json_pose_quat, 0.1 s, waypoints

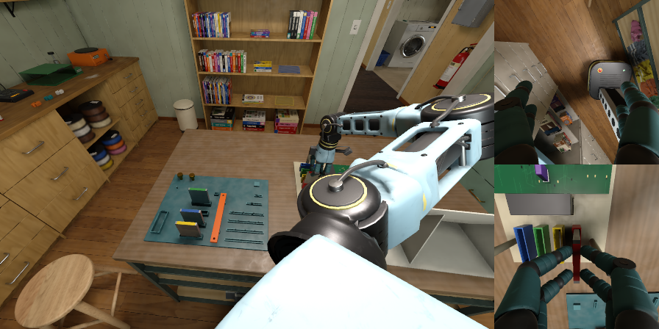R 167 -654 117, 0 0 -100, -50 87 0, 9, tips 19 -13 130, 19 12 131, -19 12 131, -19 -13 130. L 299 357 230, 0 0 -100, 0 -100 0, 112, tips 19 66 131, 19 -66 131, -19 -66 131, -19 66 131. Base. Head -55 44. Camera 98 -68 660, 41 -59 -70, -82 -57 0
{"right": {"position": [0.167, -0.654, 0.117], "rotation": [0.000, 0.258, -0.966, -0.001], "gripper": 0.009, "thumb": [0.019, -0.013, 0.130], "index": [0.019, 0.012, 0.131], "middle": [-0.019, 0.012, 0.131], "ring": [-0.019, -0.013, 0.130]}, "left": {"position": [0.299, 0.357, 0.230], "rotation": [0.001, -1.000, 0.000, -0.001], "gripper": 0.112, "thumb": [0.019, 0.066, 0.131], "index": [0.019, -0.066, 0.131], "middle": [-0.019, -0.066, 0.131], "ring": [-0.019, 0.066, 0.131]}, "base": [0.000, 0.000, 0.000], "head": [-0.958, 0.769]}

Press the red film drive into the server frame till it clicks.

{"right": {"position": [0.176, -0.639, 0.152], "rotation": [0.000, 0.259, -0.966, -0.001], "gripper": 0.018, "thumb": [0.019, -0.017, 0.130], "index": [0.019, 0.018, 0.130], "middle": [-0.019, 0.018, 0.130], "ring": [-0.019, -0.016, 0.130]}, "left": {"rotation": [0.001, -1.000, 0.000, 0.001]}, "head": [-0.952, 0.768]}
